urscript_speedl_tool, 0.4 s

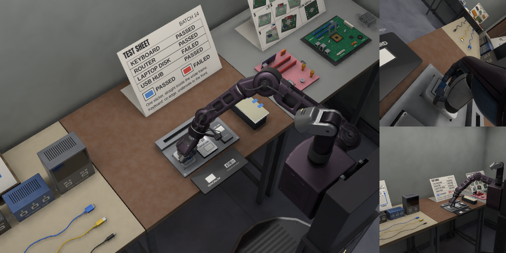R -37 1596 958, -3 100 -2, -73 -4 -68, 6, tips 15 26 90, 15 52 91, 6 37 62, -8 33 55, -18 33 50. Base. Camera 2430, -2 82 57, 100 2 0

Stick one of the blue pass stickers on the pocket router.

speedl(in_tool([-0.005, 0.000, -0.001, 0.00, 0.00, 0.29]), a=5)
rq_move(236)
set_thumb([0.000, 0.000, 0.000])
set_index([0.000, 0.000, 0.000])
set_middle([0.000, 0.000, 0.000])
set_ring([0.000, 0.000, 0.000])
set_little([0.000, 0.000, 0.000])
set_base([0.000, 0.000, 0.000])
